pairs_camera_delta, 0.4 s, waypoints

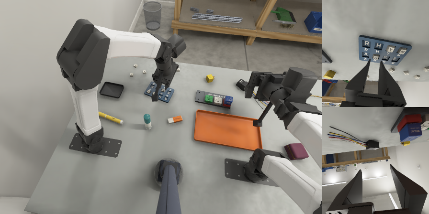R 378 -71 647, 7 -53 85, -100 -2 7, 75. L 11 -90 743, 12 24 96, -90 -37 21, 26. Camera 629, 0 -51 -86

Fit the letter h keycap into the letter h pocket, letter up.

L: position x=+0 y=+6 z=+11 rotation rx=+0.2 ry=+0.1 rz=-0.1
